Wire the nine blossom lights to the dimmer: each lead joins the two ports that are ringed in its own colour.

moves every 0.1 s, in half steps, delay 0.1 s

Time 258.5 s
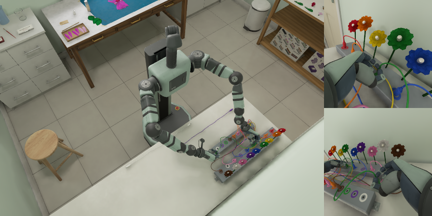C559 R582869383571550550557500418000t515530590i516544592m506537555r492536549e477807397 L650877397504548413401493491000t515469590i516455592m505463553r491464547e613806488

L499504498
L497510499
L495520503
L494530505
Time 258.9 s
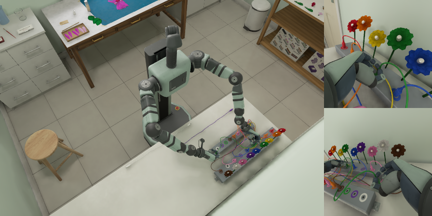C559 R582869383571550550557500418000t515530590i516544592m506537555r492536549e477807397 L651878397504548413401493491000t515469590i516455592m505463553r491464547e613807488

L493536508
L491540509
L489548510
L489550513
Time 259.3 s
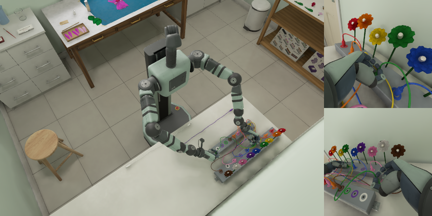C559 R581868383571550550557500418000t515530590i516544592m506537555r492536549e477807397 L651879397505546412401494491000t515469590i516455591m505463553r491464547e613809487

L489548513
L491534509
L493520508
L496510505
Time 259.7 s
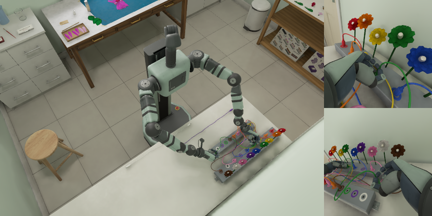C559 R581869383571550550557500418000t515530590i516544592m506537555r492536549e477807397 L651879396505547412401494491000t515469590i516455591m505463553r491464547e612809487

R501498502 L497504504
L497502504
hold
hold
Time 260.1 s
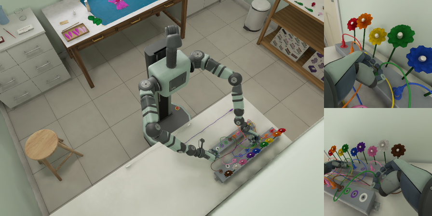C559 R582869382571550550557500418000t515530590i516544592m506537555r492536549e477807397 L651879397504549413401493491000t515469590i516455592m505463553r491464547e613808487

R509492513500508500500 Lt501494497i501505497r500500501
R522484525500516500500 L497500504t500500499i500498499m500500502r500501504
R537476537503522501500 L498498505t500507502i499491500m500501506r500502506
R546470546504528500500 L498494510t500509501i499489500m500501508r500501505
